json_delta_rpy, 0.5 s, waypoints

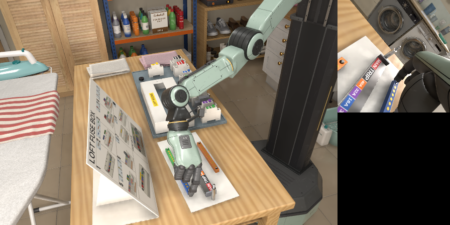R 819 151 29, 20 -4 -98, 29 96 2, 57, tips 19 5 149, 19 107 151, 8 54 76, -13 52 67. Base. Camera 1196 627 735, -46 -66 -59, -80 60 -5

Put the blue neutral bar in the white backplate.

{"arm": {"position": {"x": 0.2, "y": 0.1, "z": -5.2}, "rotation": {"roll": 0.0, "pitch": -0.1, "yaw": 0.0}, "grip": 0.36, "thumb": {"thumb_x": -0.2, "thumb_y": 19.5, "thumb_z": -1.0}, "index": {"index_x": 2.0, "index_y": -19.5, "index_z": -1.0}, "middle": {"middle_x": 0.0, "middle_y": -0.4, "middle_z": 0.3}, "ring": {"ring_x": 0.0, "ring_y": 0.1, "ring_z": 0.0}}}
